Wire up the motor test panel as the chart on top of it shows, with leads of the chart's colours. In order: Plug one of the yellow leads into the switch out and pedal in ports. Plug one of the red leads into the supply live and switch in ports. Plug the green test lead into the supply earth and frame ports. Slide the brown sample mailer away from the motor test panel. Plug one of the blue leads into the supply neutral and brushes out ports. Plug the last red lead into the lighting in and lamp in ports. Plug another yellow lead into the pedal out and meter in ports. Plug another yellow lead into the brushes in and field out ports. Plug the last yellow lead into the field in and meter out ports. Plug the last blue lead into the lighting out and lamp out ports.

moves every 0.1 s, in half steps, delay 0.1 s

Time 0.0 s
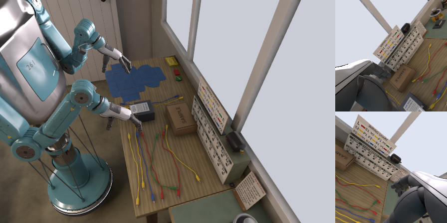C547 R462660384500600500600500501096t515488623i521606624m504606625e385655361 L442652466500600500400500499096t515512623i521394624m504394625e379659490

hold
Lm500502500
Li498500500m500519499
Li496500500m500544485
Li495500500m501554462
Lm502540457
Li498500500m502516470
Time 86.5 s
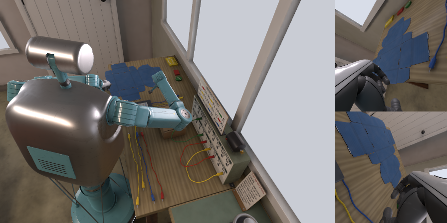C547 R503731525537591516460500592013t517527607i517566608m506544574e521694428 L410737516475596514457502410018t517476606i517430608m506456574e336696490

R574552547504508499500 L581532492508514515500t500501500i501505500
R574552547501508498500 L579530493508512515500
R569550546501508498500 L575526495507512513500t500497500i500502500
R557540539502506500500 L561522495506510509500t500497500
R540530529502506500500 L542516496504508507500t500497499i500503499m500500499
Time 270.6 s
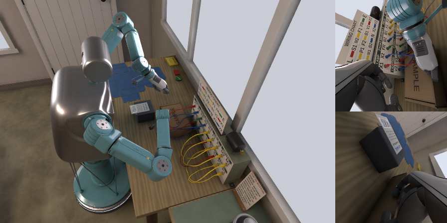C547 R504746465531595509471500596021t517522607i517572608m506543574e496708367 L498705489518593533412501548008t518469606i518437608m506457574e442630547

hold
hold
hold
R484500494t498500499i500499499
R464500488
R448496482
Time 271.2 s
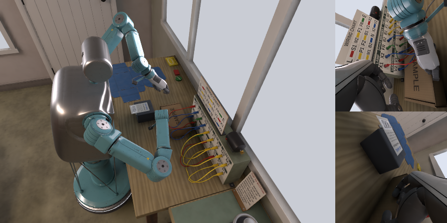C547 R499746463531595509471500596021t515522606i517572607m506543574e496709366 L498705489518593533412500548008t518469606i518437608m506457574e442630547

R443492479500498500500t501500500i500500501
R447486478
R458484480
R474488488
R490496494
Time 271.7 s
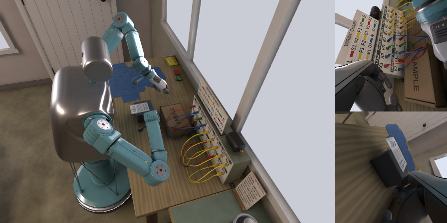C547 R489743458532594510471500596021t516522606i517572608m506543574e494709362 L498705489518593533412500548008t518469606i518437608m506457574e442630547

hold
hold
hold
hold
hold
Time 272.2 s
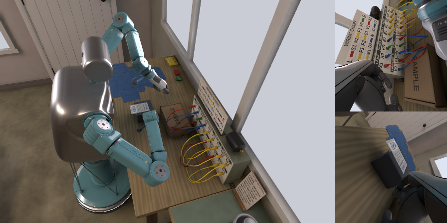C547 R489743458531594509471500596021t516522606i517572608m506543574e494709362 L498705489518593533412500548008t518469606i518437608m506457574e442630547

hold
hold
hold
hold
hold
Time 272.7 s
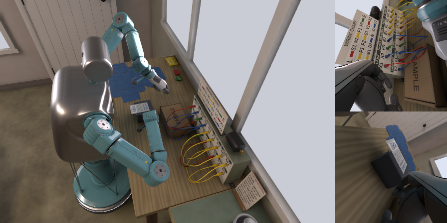C547 R489743458531594509471500596021t516522606i517572608m506543574e494709362 L498705489518593533412500548008t518469606i518437608m506457574e442630547

done
